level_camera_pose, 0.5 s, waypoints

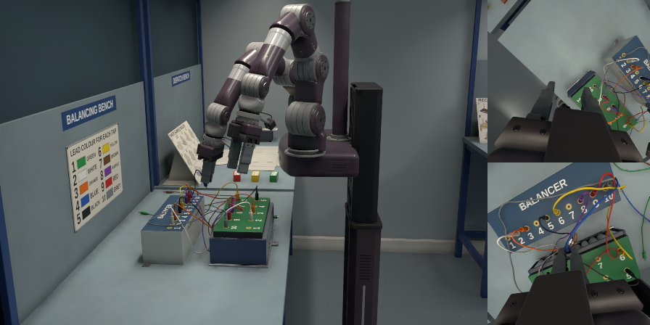R -133 471 1680, -21 98 7, 37 1 93, 10. L -24 357 1390, -23 97 -12, -49 -1 87, 50. Base. Camera 696, 0 24 97, 100 2 0
R467618670479598507537501593010 L494589598477597488451499587050 B500500500

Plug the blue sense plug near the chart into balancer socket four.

R445628656448585508514500599000 L494589598477597489451499587050
